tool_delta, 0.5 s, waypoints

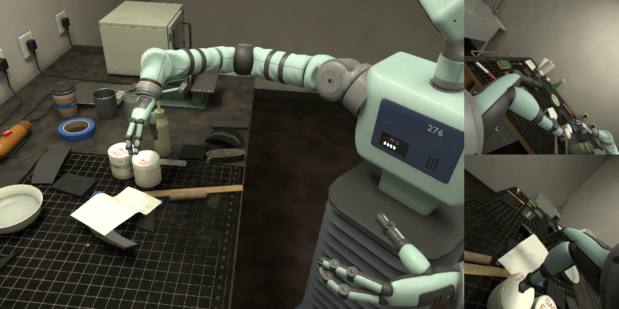R -199 534 766, 0 98 -21, -34 -20 -92, 81, tips 13 -10 103, 18 89 104, 3 90 105. L 163 356 308, -57 -1 82, 79 -25 55, 81, tips 13 10 103, 18 -89 104, 3 -89 105. Camera 687, 2 59 81, 100 -3 0

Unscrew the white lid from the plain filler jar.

R473467509522491509500t500500500i500500500m500500500 L500500500500500500500
